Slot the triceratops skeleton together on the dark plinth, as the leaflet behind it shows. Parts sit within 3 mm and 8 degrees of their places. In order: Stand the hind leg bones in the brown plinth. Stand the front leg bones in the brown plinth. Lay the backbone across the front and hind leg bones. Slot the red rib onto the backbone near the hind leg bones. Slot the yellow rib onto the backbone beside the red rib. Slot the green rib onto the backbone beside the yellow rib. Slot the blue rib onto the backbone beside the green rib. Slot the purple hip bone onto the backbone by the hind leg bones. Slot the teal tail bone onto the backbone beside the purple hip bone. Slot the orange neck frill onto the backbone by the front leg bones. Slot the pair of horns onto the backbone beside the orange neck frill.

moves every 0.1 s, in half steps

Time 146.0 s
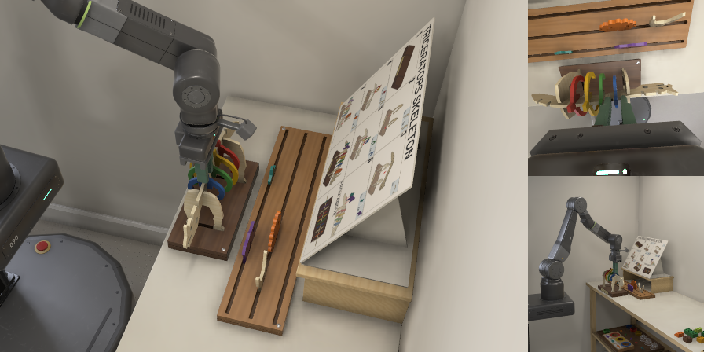C549 R471728447499600500474500403016e401612461

R503466495503514500500
R509480489500524500500
R515498481500536500500
R520514477500548500510
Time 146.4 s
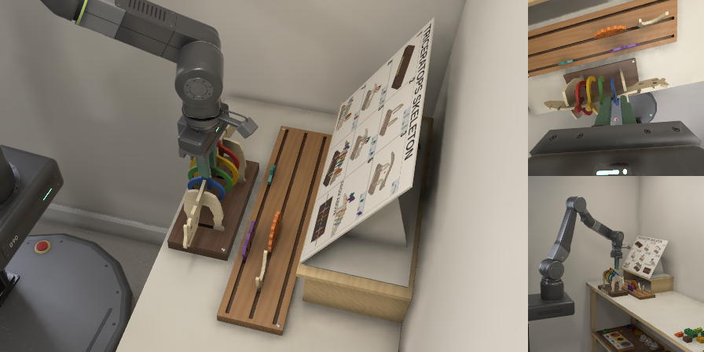C549 R473724445499600501462500408016e400611460

R525528470500560500500
R529534466499566498500
R529538466499570498500
R529538466497572500500
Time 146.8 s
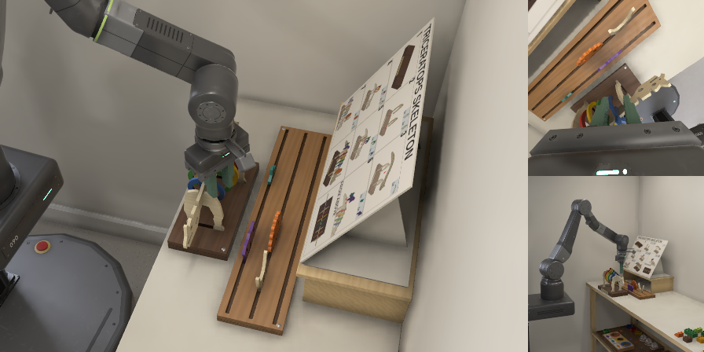C549 R480731438499600501421500438026e409616457

R531536465497572500500
R531536465499570498500
R528536465499570498500
R528536468499568498500
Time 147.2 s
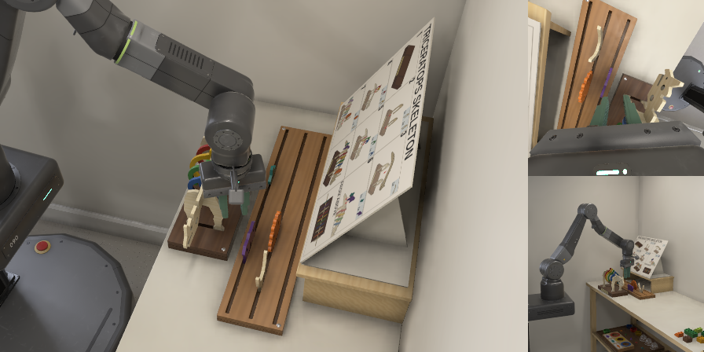C549 R486739431500600500401500486026e418622453

R523536472499560498500
R519534476499548498500
R511532485500532500500
R506528492500518500500
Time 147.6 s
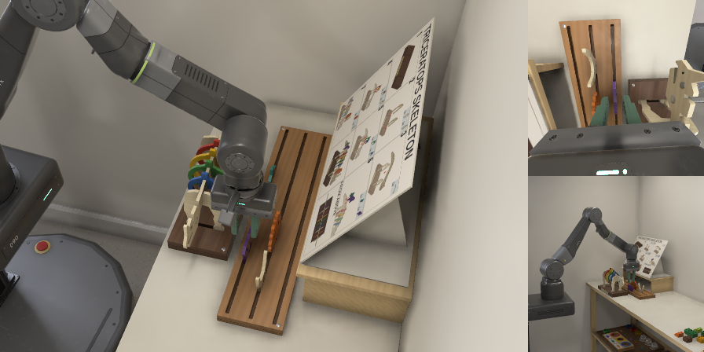C549 R490746426500600500402500520026e424628450

R502518496
hold
hold
hold
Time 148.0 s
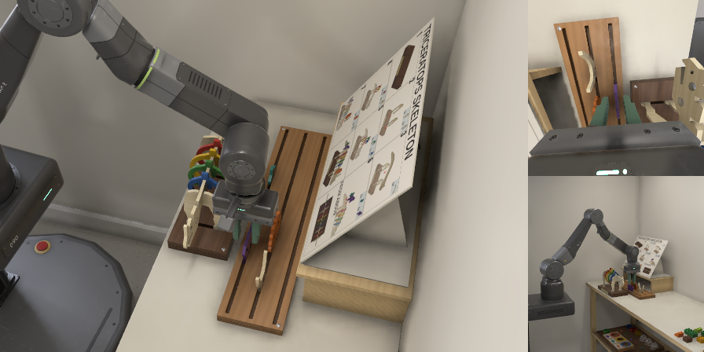C549 R491749425500600500403500525026e426629450

R497510503
R497522503500500497500
R497526503
R497524500
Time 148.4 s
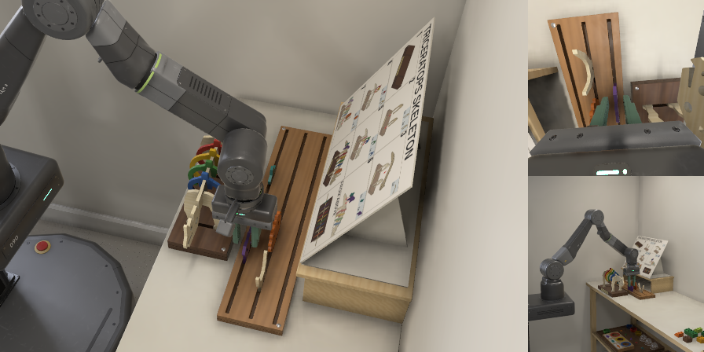C549 R491754426501600500403501525026e427631450

R498520501
R500514500
R500506500
hold
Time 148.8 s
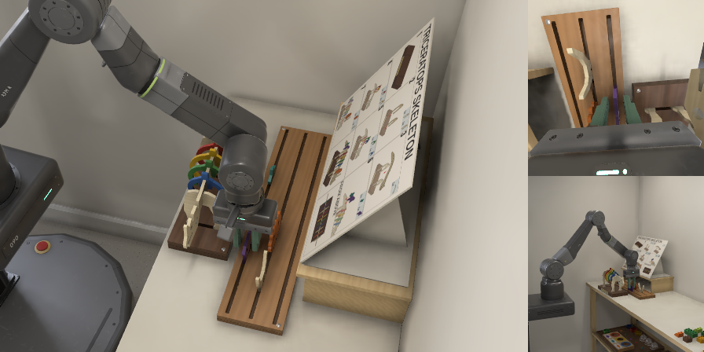C549 R491757426501600500403501525026e429633450

R497498500
R497498500500500500474
hold
hold
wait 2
